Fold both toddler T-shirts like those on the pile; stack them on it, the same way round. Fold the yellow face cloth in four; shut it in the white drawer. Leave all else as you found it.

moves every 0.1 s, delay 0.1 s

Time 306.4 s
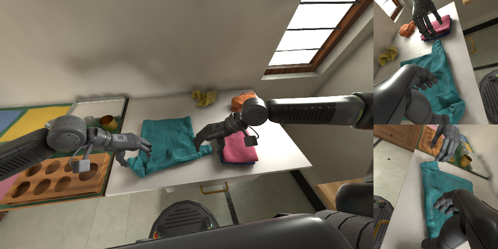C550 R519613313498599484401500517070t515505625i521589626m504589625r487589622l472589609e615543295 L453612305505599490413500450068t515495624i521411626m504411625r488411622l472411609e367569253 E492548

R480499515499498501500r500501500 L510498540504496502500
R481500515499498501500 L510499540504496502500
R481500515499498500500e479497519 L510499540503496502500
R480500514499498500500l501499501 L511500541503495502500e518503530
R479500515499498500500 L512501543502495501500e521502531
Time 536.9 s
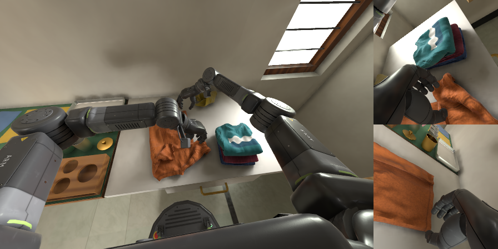C550 R497623385491600500401491510034t515522624i521571626m504571626r487572621l472574609e565573320 L511618322495600498408494461044t515483624i521424625m504424625r488424622l472422609e414566301 E492548

R495504500 L527508501
L514504500
hold
hold
L499499499
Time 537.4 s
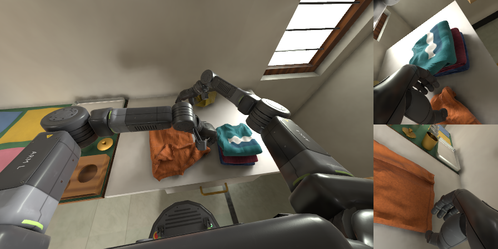C550 R495625385491600501401491510034t515522624i521571626m504571626r487572621l472574609e563574320 L519620323495600498408494461044t515483624i521424625m504424625r488424622l472422609e421568303 E492548

hold
hold
R499500499 L503501499t500498500i500502500m500502500r500502500l500502500
R499502499 L506504499500500501500t500494500m500501500
R499504498 L509507499t500498500m500501500
R500506498 L510510499499500501500
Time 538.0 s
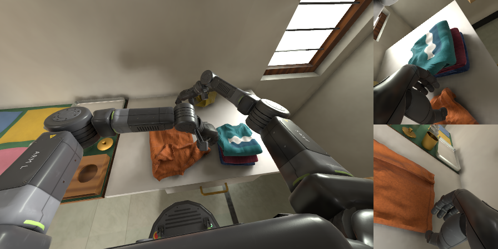C550 R495626385491600501401491510034t515522624i521571626m504571626r487572621l472574609e563574320 L521622323494600498408494461038t515479624i521426625m504425625r488425622l472423609e424569304 E492548

R500507498 L510512498499500501500
R500508498 L508512498
R499508498 L505512499500500501500
R499509498 L502513499500500501500
R499509499 L500514499
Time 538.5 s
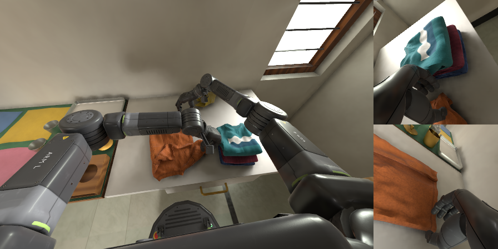C550 R495631385491600501401491510034t515522624i521571626m504571626r487572621l472574609e562576319 L524629323492600497408491461040t515480624i521426625m504425625r488425622l472423609e428572304 E492548

R500510499 L499514499
R500508499 L498512499
R499506499 L498508499
R499502499 L498504499
R499501498
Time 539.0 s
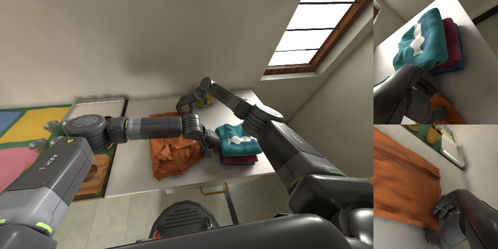C550 R495634385491600501401491510035t515522624i521571626m504571626r487572621l472574609e560578319 L524634323492600497408491461040t515480624i521426625m504425625r488425622l472423609e428575303 E492548

hold
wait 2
R498501499500500501500t501505501i500494500m500494500r500495500l500495500 L497500498500500501500t500495500i500505500m500505500r500506500l500506500
R497501499 L496500498499500502500
R497501499500500502500t500505500i500494500m500494500r500495500l500495500 L496501498499500503500m500505500r500506500l500506500
R496502499500500502500t500508500i500494500m500494500r500495500l500495500 L496501498t500496500i500505500m500505500r500506500l500505500
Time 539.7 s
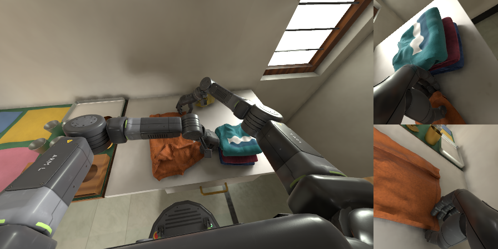C550 R495634386490599501401490510027t515524625i521566626m504566626r487567621l472569609e560578319 L523634323491599496408490461031t515476624i521429625m504430625r488431622l472429609e428575303 E492548

R497502499501500503500t500508499i500494500m500494500r500495500l500495500 L496501498499500502500t500496500i500505500m500505500r500506500l500505500
R497502498501500503500i500494500m500494500r500495500l500495500 L496501498499500503500t500496500i500505500m500505500r500506500l500505500
R497502498500500503500t500507499i500494499m500494499r500495500l500495500 L496501498499500503500t500495500i500505500m500505500r500506500l500505500
R497502499500500503500i500494500m500494500r500495500l500495500 L497501498499500503500t500495500i500505500m500505500r500506500l500505500
R497501499500500503500t500505500i500494500m500494500r500495500l500495500 L496501498499500503500t500495500i500505500m500505500r500506500l500505500
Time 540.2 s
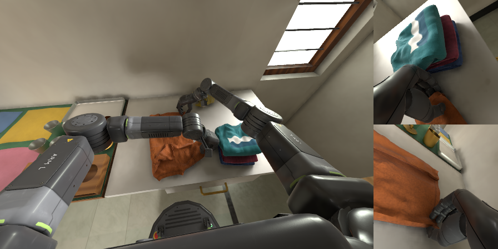C550 R494634386486599501402486510010t515532624i521557625m504557625r487560622l472562609e560579319 L522634322487599495409486461019t515470625i521435625m504437625r488440622l472437609e429574304 E492548

R497501498501500503500t500504500i500495500m500495500r500495500l500495500 L496501498499500503500t500495500i500505500m500505500r500506500l500505500
R497501498501500503500t500504500i500494499m500494499r500495500l500495500 L496501498499500503500t500495500i500505500m500505500r500506500l500505500
R498501498500500503500t500505500i500494499m500494500r500495500l500495500 L497500498499500504500t499495500i500505500m500505500r500506499l500505500
R498501499500500503500t500505500m500495500r500495500l500495500 L497500498499500504500t499495500i500505500m500505500r500506499l501505500
R497501499500500503500t500506500i500496499m500496500r500495500l500495500 L497501499499500503500t500494500i500506500m500506500r500506500l501505500
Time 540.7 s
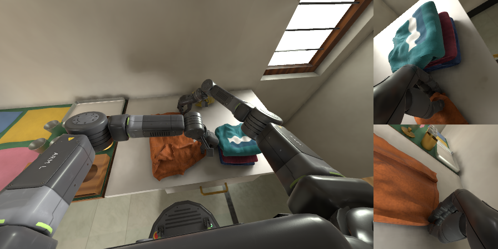C550 R493634386481598502402481510000t515535625i522550626m503549626r487552622l472554609e561581318 L521634322482598493410481461006t515464625i521442626m504445626r488449621l472444609e430573304 E492548

Rt500507499r500495500l500495500 L497501499499500502500t500493500i500506500m500506500r500504500l501505500
Rt500505499i499498499 Lt501492499i500507499m500506499l500505500
Rt502521492i498489495m501493496 Li500508499m500506499
R499502498t504536483i497480491m502489494 Lt501495498i500508498
Rt506545473i496474487m502486492 Lt502478492i499511496m500506497
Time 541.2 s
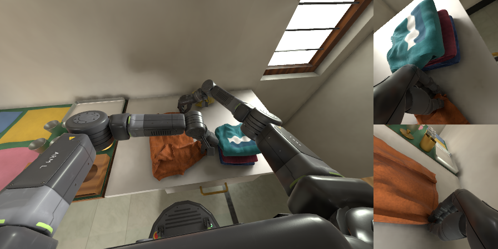C550 R492634386479598502403479510000t515538625i522551626m503547625r487547622l472549609e560581318 L520634322481598492410479461001t514465626i522447626m504449627r487453622l472451609e431572304 E492548

Ri496473486 Lt505461482i498519491m501511494
Lt507449471i497525487m501514492
Lm502514491
Rt506543474
Li498526486
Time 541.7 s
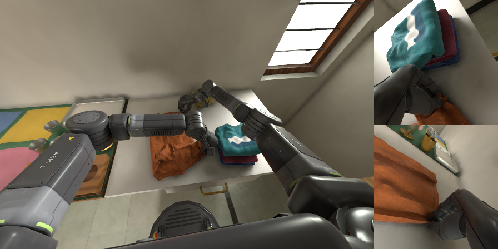C550 R493634386479598502403479510000t516540624i522551626m504546625r487547622l472549609e561581318 L520634322481598492410479461000t513461625i521447626m502448626r487453622l472451609e431572304 E492548

hold
Li497527486m504515492
hold
L500500498
R499499498 L499497498e498496501
R498496498e502496502 L498492498e497493502
R498492498 L496484498500501499500e493491501
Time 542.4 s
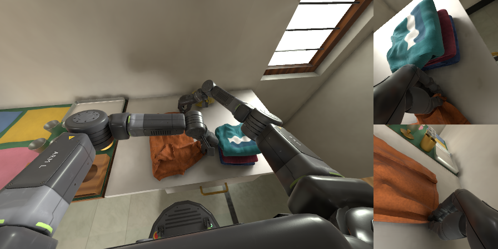C550 R492634385479598502403479510000t516540624i522551626m504546625r487547622l472549609e561581318 L520633321480598492410479462000t514459625i522446627m501449626r487453622l472451609e430571305 E492548

R497488499 L493478498501501498500e490488501
R496488498 L490477497501501498500e486489500
R495489497 L487478496501501498500
R494489498 L484480496
R493489498 L482481496500501499500
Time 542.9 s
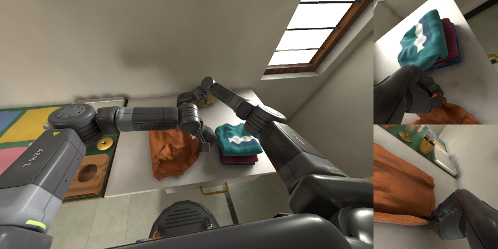C550 R491629385479598502403479510000t516540624i522551626m504546625r487547622l472549609e563578318 L515623320483598493409482463000t514459625i522446627m501449626r487453622l472451609e423566304 E492548

R491491497 L480484495500501499500
R491492497 L478486494500501499500
R491493497 L477489494501501499500
R491494497i496472485 L476490495501501498500
R491496497 L476493494
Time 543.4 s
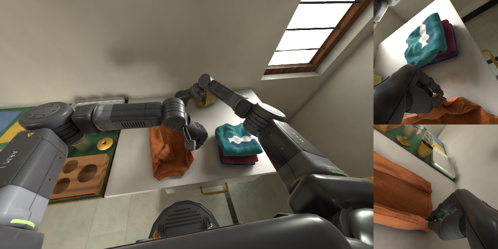C550 R487625384479598502403479510000t516540624i522552626m504546625r487547622l472549609e561577319 L505617318486599495408485464000t514459625i522446627m501449626r487453622l472451609e412563301 E492548

R490497497 L476496494500501499500
R490498497 L476500494500502499500
R490499497 L476501494e476499487
R491500497 L476503494500501499500e476499486
R491501497 L476505494500501499500
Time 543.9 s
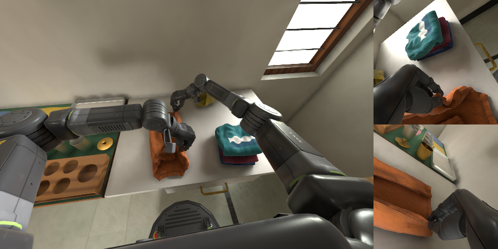C550 R482625383479598502403479510000t516541624i522552626m504546625r487547622l472549609e559577319 L493617316488599496407487466000t514459625i522446627m501449626r487453622l472451609e400563294 E492548

R492503497 L478510495500501498500
R493505497 L480513496501501498500
R495507498 L484517496501502499500
R496509498 L488519496501502499500
R497508498 L493519497500501499500
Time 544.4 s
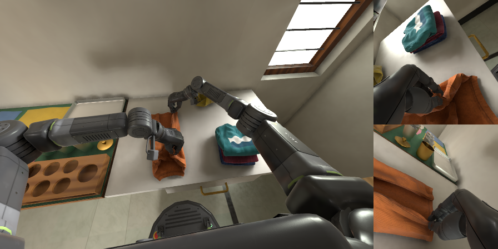C550 R479629383479598502403479510000t516541624i522552626m504546625r487547622l472549609e556578319 L484624314490599497406490468000t514459625i522446627m501448626r487453622l472451609e391567287 E492548

R498507498 L496515498
L498509499501500499500
R501501500
hold
hold
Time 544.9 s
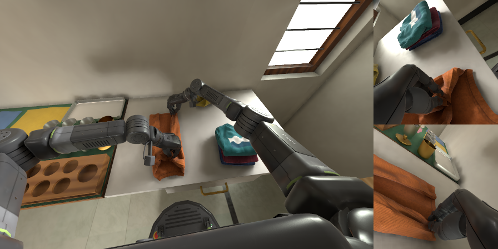C550 R478631382479598502403479510000t516541624i522552626m504546625r487547622l472549609e554579319 L483628314492600498406491468000t514459625i522446627m501448626r487453622l472451609e390570285 E492548

hold
hold
hold
R501498499
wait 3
Rt505541476i496473486m501490493 Lt507457474i496526487m504514492r500499500
Rt503526487i498486494m500500497r500507501l499507501 Lt505472486i497515493m503506495r499493501l498493501
Rt500500498i499505499m500513501r499518502l499514501 Lt502500497i499494499m502491498r499483501l499485501
Rt499484500i499516499m500522500r499520500l500520500 Lt501516500i499485500m501486499r499480500l500478500
Rt499480501i499516499m500521501r501513499 Lt502520500i500484499m502485499r501485500l501484499
Rt500481502i500515499m500516500r501508498l501508499 Lt501521500i500488498m501487500r501491499
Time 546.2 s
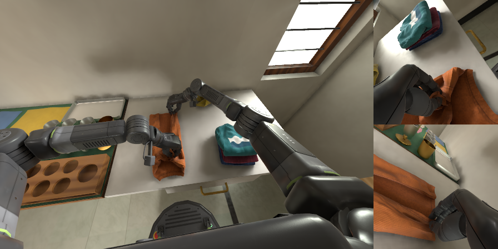C550 R478631383479598502403479510010t515535623i521561625m504561625r486564623l471565610e555579319 L483628314492600498405491468012t515464624i521437626m503438625r486436622l471434610e390570285 E492548

Rt500493501i500506500m500506500l501505499 Lt500508500i500496499m501494500l501497500
Rt500499500i500501500m500501500r500503500 Lt500501500i500501500m500499500
Ri500499500m500498500l500502500
hold
Ri500499500
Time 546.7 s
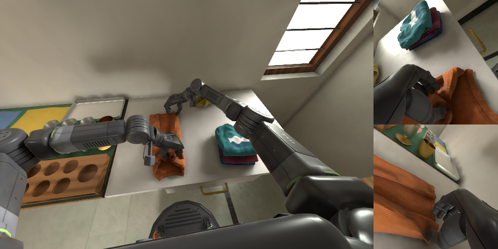C550 R478631383479598502403479510030t515524624i521569625m504569625r487570622l472572609e555579319 L483628314492600498405491468031t515476624i521431625m504431625r487430621l473428609e390570285 E492548

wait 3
R497499498 L496500499
R493500498 L492501499
R488501497 L485501498
R485501497 L481500498
R482500496 L478499497
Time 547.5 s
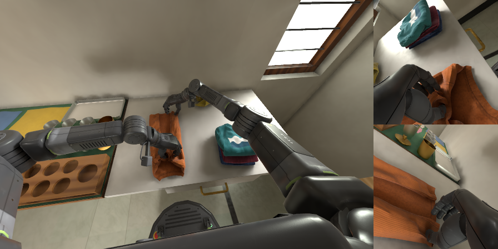C550 R475631382479598502403479510030t515524624i521569625m504569625r487570622l472572609e551580318 L478629313492600498406491468031t515476624i521431625m504431625r487430621l473428609e386569282 E492548

R482499496 L478499498
R485499496 L479499498
R489499497500501500500 L481499498500499500500
R495496498499503499500 L484496498500496499500e487493486
R499492497499505497500e506492503 L486493498500494497500
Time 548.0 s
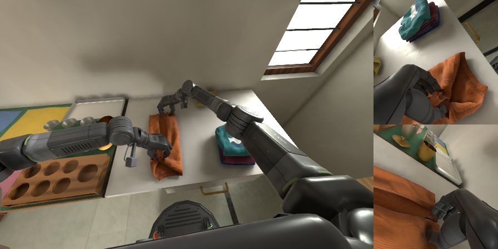C550 R467632381480598502403480511030t515524624i521569625m504569625r487570622l472572609e546579318 L468629313492600498406492468030t515476624i521430625m504431625r487430621l473428609e379567274 E492548

R502486496499506496500 L488488498500492496500
R505481493498507496500 L489484498500492496500
R507476492498507497500 L491479498500491497500
R509474492498507497500 L493476498500492497500
R510476493498505497500 L496479499500493497500
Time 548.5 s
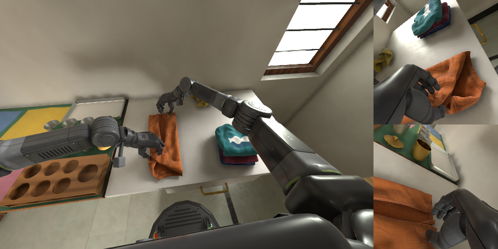C550 R469624379486599501403486522030t515524624i521569625m504569625r487570622l472572609e555573321 L462622312499600497411498455030t515476624i521431625m504431625r487430621l473428609e373564266 E492548

R509481494498504498500 L498483499500495498500
R506489497499502499500 L499491499
L500496499
R501498499
hold
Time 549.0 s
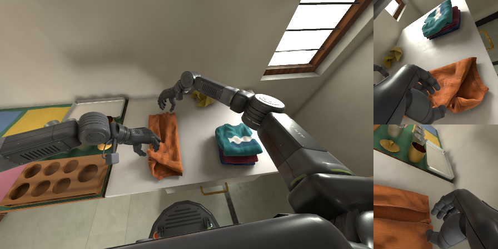C550 R472618377489599500404489527030t515524624i521569625m504569625r487570622l472572609e559570321 L461617312501600497414500450030t515476624i521431625m504431625r487430621l473428609e371562264 E492548

hold
hold
R501499499
L502499500
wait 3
B499500500
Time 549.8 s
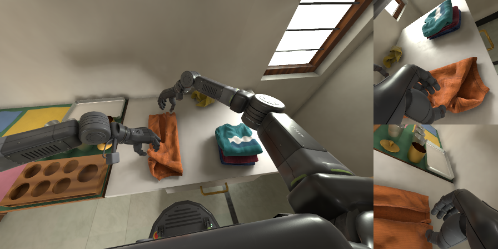C550 R472618377489599500404489527030t515524624i521569625m504569625r487570622l472572609e559570321 L461617312501600497414500450030t515476624i521431625m504431625r487430621l473428609e372562264 E492548

B490502501
B477505502
B466508502
B466508502
B477505501
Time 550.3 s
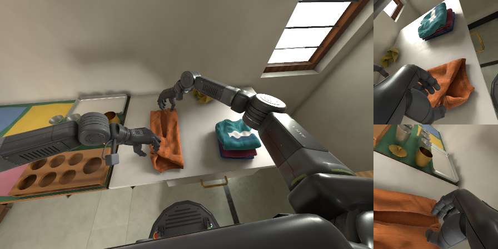C550 R472617376489599500404489527030t515524624i521569625m504569625r487570622l472572609e560570322 L461616312501600497413500450030t515476624i521431625m504431625r487430621l473428609e371562264 E492548

hold
hold
hold
hold
hold
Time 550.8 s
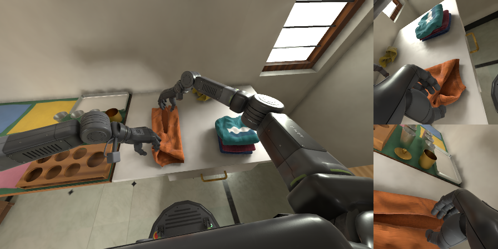C550 R472618377489599499404489527030t515524624i521569625m504569625r487570622l472572609e558570320 L461617312501600496414499450030t515476624i521431625m504431625r487430621l473428609e372562263 E492548

hold
hold
hold
hold
hold
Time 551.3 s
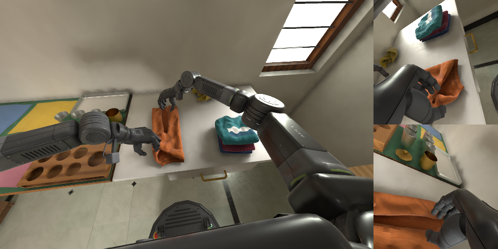C550 R472618377489599499404489527030t515524624i521569625m504569625r487570622l472572609e559570321 L461617312501600497414500450030t515476624i521431625m504431625r487430621l473428609e372562265 E492548

hold
R508496493500502500500t500495500i500505500m500505500r500505500l500505500 L501499498501498499500t500505500i500495500m500495500r500495500l500495500
R516493487500504501500 L501499498501496499500
R525491480499507501500 L502499498501493498500t500504500
R530491474499508502500 L503498498501491497500
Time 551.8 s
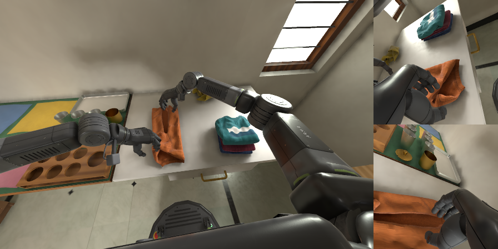C550 R477616373488599500406489532039t515520624i521574625m504574625r487575622l472576609e568569320 L461617312503600498416502445039t515480624i521426626m504426625r487425621l473424610e371563263 E492548

R531492470499509502500 L503499497501489497500
R529493468499509502500 L503499497501489497500
R525494467498510502500e540492486 L503499497501490497500
R522496466498510502500 L503499498502490497500
R518497465498509502500 L503499498502489497500
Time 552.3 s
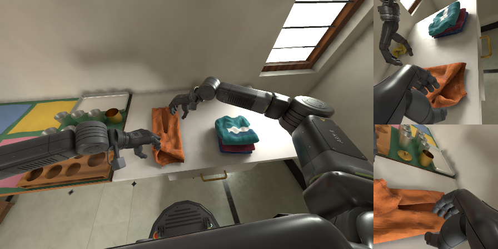C550 R490613358485599501413486547040t515519624i521574625m504574625r487575622l472577609e590566314 L463616311509600501428507431040t515481624i521426626m504426625r487425621l473423609e370565261 E492548

R514499465498509501500 L503500498501489497500
R510500464499510501500 L503500498501489496500
R507501463499511502500 L504501498501489496500
R505504462499511503500 L504502497501489496500
R505507462499512503500 L505504498502489496500
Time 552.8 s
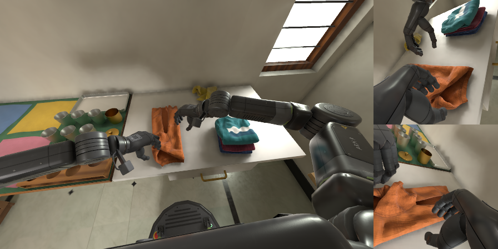C550 R495614340482598502423484562040t515519624i521574625m504574625r487575622l472577609e600569307 L464617311515599505443513419040t515481624i521426626m504426625r487425621l473423609e370569259 E492548

R505510462499512503500 L505506498502488496500
R504512462499512503500 L505508498501488497500
R502514461499511503500 L506509498501488497500
R501516462499511502500e498524491 L506510499501489496500
R500514468500509502500e496521493 L505509499501491497500
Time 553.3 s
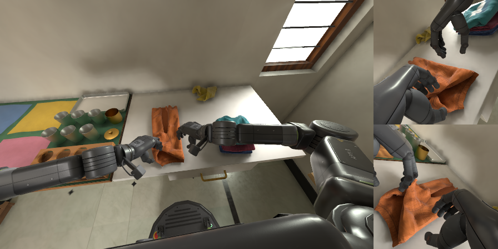C550 R496620321477597505438482576040t515519624i521574625m504574625r487575622l472577609e602581301 L467621311520597511462518409040t515481624i521426626m504426625r487425621l473423609e372578259 E492548

R500510476500507502500 L503506499501493498500
R500505486500504501500 L502503500
R500502495
L500499500500500500500
hold
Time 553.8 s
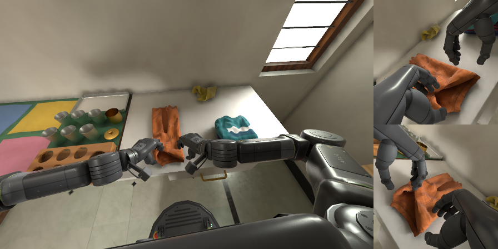C550 R496623315476597507444480580040t515519624i521574625m504574625r487575622l472577609e601586299 L468623311521597513468519407040t515481624i521426626m504426625r487425621l473423609e374581259 E492548

hold
hold
L500500500
R500500500
hold
R500500500 L500500500
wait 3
R498502497500503500500 L499502500500497500500
R495506495499506501500 L497505500500494499500
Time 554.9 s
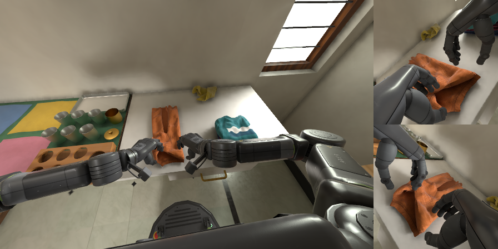C550 R496624315476597507445480581040t515519624i521574625m504574625r487575622l472577609e600587299 L467624311521597513469519407040t515481624i521426626m504426625r487425621l473423609e374582259 E492548

R493511492499509501500 L497510500500491498500e502508497
R492513492499511502500 L496513500500489498500
R494516493499510502500 L498517500499490498500
R497517496499508501500 L499517500499492499500
R500515499 L500514500
